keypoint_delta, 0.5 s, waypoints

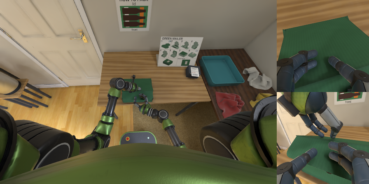R 10 728 323, -45 20 87, 89 1 46, 22, tips 0 -20 145, 12 19 146, -12 19 146. L -17 727 410, 16 86 48, 95 0 -31, 22, tips 0 20 145, 12 -19 146, -12 -19 146. Base. Camera 912, 1 89 45, 100 -2 0

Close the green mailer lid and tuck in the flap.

R500557516496502499504502503t500500500i500500500m500500500 L501519489496499505505499502t500499500i500499500m500500500 B500500500
